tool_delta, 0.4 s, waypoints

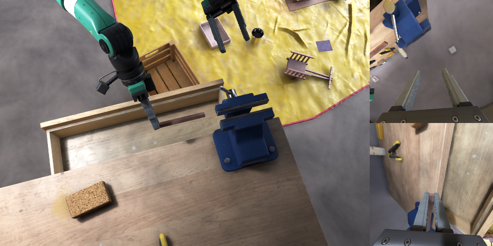R -97 762 256, 30 76 -58, -19 64 74, 12. L 105 617 415, 25 0 -97, 85 -48 22, 52. Base. Camera 1010, -2 95 32, 100 2 0

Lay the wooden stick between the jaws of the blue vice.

R440473533494499501488 L500500500500500500500 B500500500
